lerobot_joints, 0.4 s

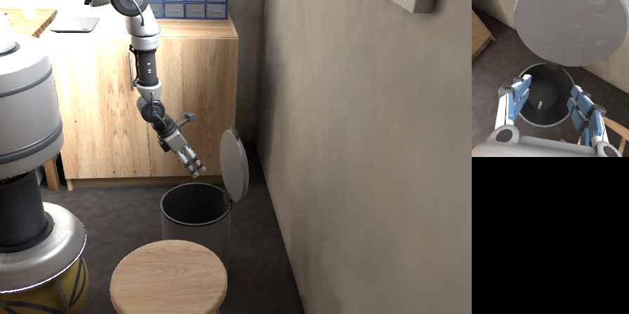R joints 28 92 87 0 -29 0, 494 -243 507, 44 -24 -86, -47 -89 0, 83. Torso joints 22. Camera -426 -1126 1299, 68 52 -51, 63 -78 4
{"j1.pos": 27.6, "j2.pos": 92.1, "j3.pos": 86.9, "j4.pos": 0.3, "j5.pos": -29.2, "j6.pos": -0.2, "grip.pos": 69, "t1.pos": 21.8}

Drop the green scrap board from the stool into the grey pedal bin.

{"j1.pos": 27.5, "j2.pos": 84.7, "j3.pos": 100.1, "j4.pos": 0.3, "j5.pos": -35.0, "j6.pos": -0.2, "grip.pos": 75, "t1.pos": 21.7}
